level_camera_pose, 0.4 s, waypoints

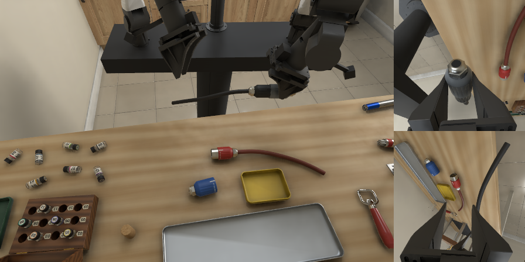R -48 374 455, 38 76 -53, 29 44 85, 42. L 233 424 437, -38 92 9, -9 6 -99, 39. Camera 1344, -1 82 58, 100 1 0
R488593364538576447529544585042 L558606359462592509491506401039

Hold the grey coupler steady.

R514594363562561451499563578042 L550602360455590500508504400029
